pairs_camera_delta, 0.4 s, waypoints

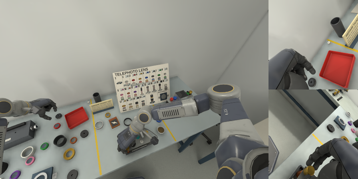R -36 311 576, 0 70 71, -83 40 -39, 16, tips 15 30 125, 24 61 126, 6 61 126, -10 41 66, -21 39 60. L -445 131 586, 0 71 71, -6 71 -70, 21, tips 15 -22 125, 15 -72 126, 6 -44 74, -10 -40 66, -21 -39 60. Base. Camera 701, 0 -71 -71

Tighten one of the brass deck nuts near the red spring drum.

R: position x=+0 y=+0 z=+1 grip=-16 thumb thumb_x=+3 thumb_y=+29 thumb_z=-11 index index_x=-3 index_y=-17 index_z=-6 middle middle_x=+0 middle_y=-13 middle_z=-7 ring ring_x=+0 ring_y=+0 ring_z=-3 little little_x=+1 little_y=+0 little_z=-2 | L: position x=+0 y=+0 z=+0 grip=+1 thumb thumb_x=+0 thumb_y=+0 thumb_z=+0 index index_x=+0 index_y=+0 index_z=+0 middle middle_x=+0 middle_y=+0 middle_z=+0 ring ring_x=+0 ring_y=+0 ring_z=+0 little little_x=+0 little_y=+0 little_z=+0 | base forward=+0 left=+0 turn_left=+0.0
